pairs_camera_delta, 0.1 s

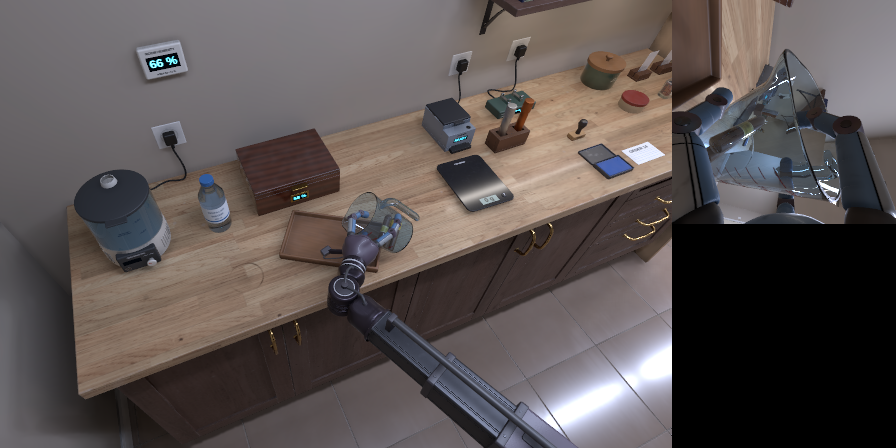R 90 -11 1125, 30 -69 66, 20 -63 -75, 91, tips 0 -70 146, 16 9 141, -59 39 146. Camera 1934, 1 -62 -78

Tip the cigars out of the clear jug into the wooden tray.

position x=+27 y=-8 z=+11 rotation rx=-2.0 ry=+4.0 rz=-1.7 grip=-16 thumb thumb_x=+0 thumb_y=+21 thumb_z=+2 index index_x=+0 index_y=+0 index_z=+0 middle middle_x=+20 middle_y=-27 middle_z=+1
